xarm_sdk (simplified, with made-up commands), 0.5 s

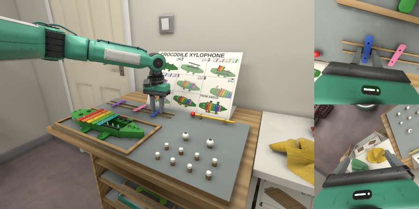R 577 -154 281, 0 0 -100, 10 100 0, 110. L 652 435 37, 0 0 -100, -31 95 0, 32. Base. Camera 197 -109 336, 60 72 -36, 76 -65 -4
right.set_servo_cartesian([576.9, -153.5, 281.3, -180.0, -0.1, 174.3])
right.set_gripper_position(850)
left.set_servo_cartesian([652.3, 435.1, 37.2, -179.9, 0.1, -161.9])
left.set_gripper_position(244)
base.move(0.0, 0.0, 0.0)

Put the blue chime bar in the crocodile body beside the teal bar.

right.set_servo_cartesian([576.6, -153.5, 281.4, -179.9, -0.1, 174.3])
left.set_servo_cartesian([651.8, 434.7, 36.6, -179.9, 0.2, -161.9])
left.set_gripper_position(0)
